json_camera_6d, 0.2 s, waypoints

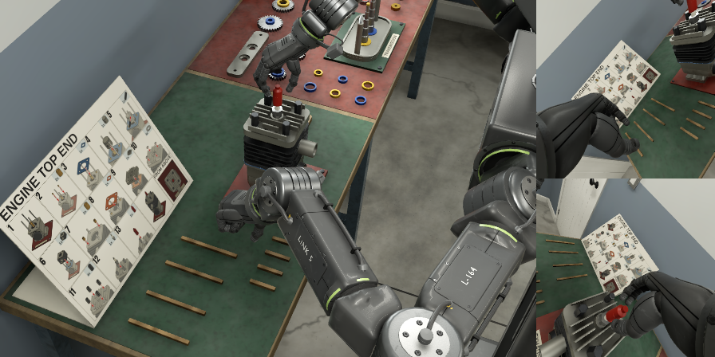R 20 -179 1345, -3 69 73, -99 7 -11, 30, tips 12 18 104, 20 61 105, 6 61 105, -8 34 55, -18 33 50. L -39 87 1129, 0 68 73, 79 45 -42, 14, tips 13 -20 105, 13 -58 106, 5 -36 62, -8 -34 56, -18 -33 50. Base. Camera 1954, 1 -68 -73
{"right": {"position": [0.020, -0.179, 1.345], "rotation": [0.129, 0.724, -0.677, -0.991, 0.075, -0.108], "gripper": 0.030, "thumb": [0.012, 0.018, 0.104], "index": [0.020, 0.061, 0.105], "middle": [0.006, 0.061, 0.105], "ring": [-0.008, 0.034, 0.055], "little": [-0.018, 0.033, 0.050]}, "left": {"position": [-0.039, 0.087, 1.129], "rotation": [0.612, -0.575, 0.542, 0.790, 0.449, -0.416], "gripper": 0.014, "thumb": [0.013, -0.020, 0.105], "index": [0.013, -0.058, 0.106], "middle": [0.005, -0.036, 0.062], "ring": [-0.008, -0.034, 0.056], "little": [-0.018, -0.033, 0.050]}, "base": [0.000, 0.000, 0.000]}

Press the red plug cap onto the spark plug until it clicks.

{"right": {"position": [0.020, -0.192, 1.331], "rotation": [0.129, 0.713, -0.689, -0.987, 0.025, -0.159], "gripper": 0.031, "thumb": [0.012, 0.018, 0.104], "index": [0.020, 0.060, 0.105], "middle": [0.006, 0.061, 0.105], "ring": [-0.008, 0.034, 0.055], "little": [-0.018, 0.033, 0.050]}, "left": {"position": [-0.039, 0.087, 1.129], "rotation": [0.612, -0.575, 0.543, 0.790, 0.449, -0.416], "gripper": 0.014, "thumb": [0.013, -0.021, 0.105], "index": [0.013, -0.058, 0.106], "middle": [0.005, -0.036, 0.062], "ring": [-0.008, -0.034, 0.055], "little": [-0.017, -0.033, 0.050]}, "base": [0.000, 0.000, 0.000]}
